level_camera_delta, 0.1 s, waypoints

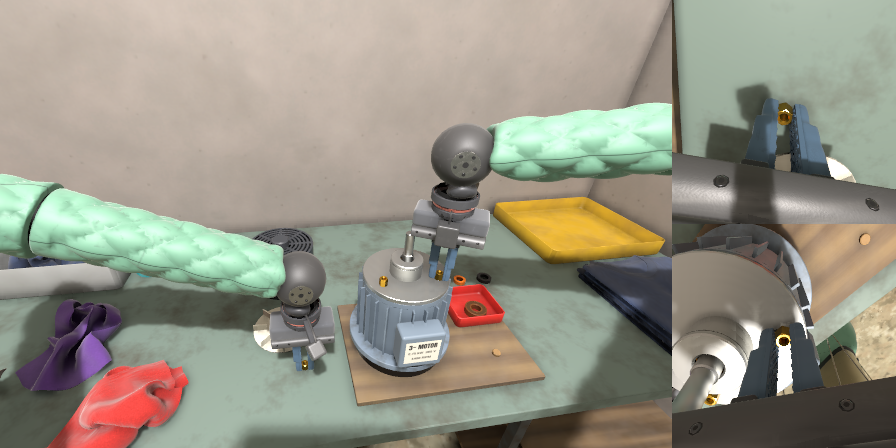R 181 359 453, 0 100 0, 93 0 -38, 12. L -61 551 414, 0 100 0, -99 0 -13, 12. Camera 567, 0 50 86, 100 0 0

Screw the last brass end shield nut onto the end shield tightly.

R500500500500531500488 L500500501500499500488
